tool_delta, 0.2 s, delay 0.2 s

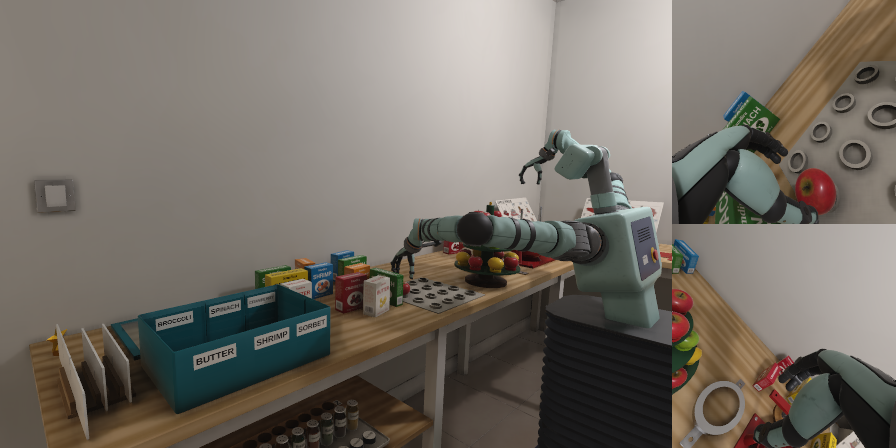R 842 66 1724, 0 100 0, -65 0 76, 51, tips 12 7 104, 18 71 105, 4 71 105. L 250 390 1404, 0 100 0, 55 0 -83, 62, tips 13 -2 105, 18 -77 105, 4 -77 105. Base. Camera 479, 0 15 99, 100 -1 0

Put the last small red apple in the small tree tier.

R500500500500500500501t500499500i500500500m499500500 L501500503500500500501t500500500i500500500m500500500 B500500500
